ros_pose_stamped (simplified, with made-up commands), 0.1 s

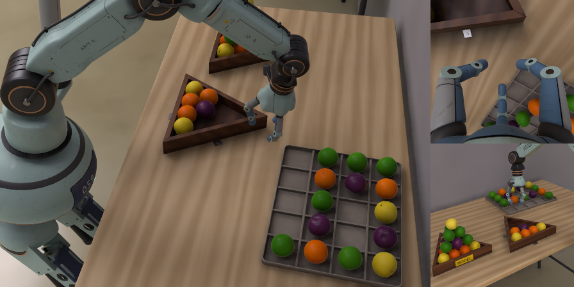R 486 203 105, -19 10 -98, 98 -2 -19, 57, tips 0 -37 146, 31 18 146, -32 18 146. Base. Camera 614 -895 1113, -17 69 -70, 97 24 0
pose: {position: {x: 0.4857, y: 0.2034, z: 0.1049}, orientation: {x: -0.713, y: -0.692, z: 0.031, w: 0.104}}
gripper: {position: 0.0569}
thumb: {thumb_x: 0.0000, thumb_y: -0.0367, thumb_z: 0.1461}
index: {index_x: 0.0314, index_y: 0.0180, index_z: 0.1462}
middle: {middle_x: -0.0317, middle_y: 0.0182, middle_z: 0.1465}
base: {forward: 0.0000, left: 0.0000, turn_left: 0.000}

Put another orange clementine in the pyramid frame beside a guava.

pose: {position: {x: 0.5351, y: 0.1808, z: 0.1067}, orientation: {x: -0.716, y: -0.694, z: 0.022, w: 0.068}}
thumb: {thumb_x: 0.0000, thumb_y: -0.0359, thumb_z: 0.1460}
index: {index_x: 0.0310, index_y: 0.0181, index_z: 0.1461}
middle: {middle_x: -0.0317, middle_y: 0.0183, middle_z: 0.1464}
base: {forward: -0.0002, left: 0.0000, turn_left: 0.000}
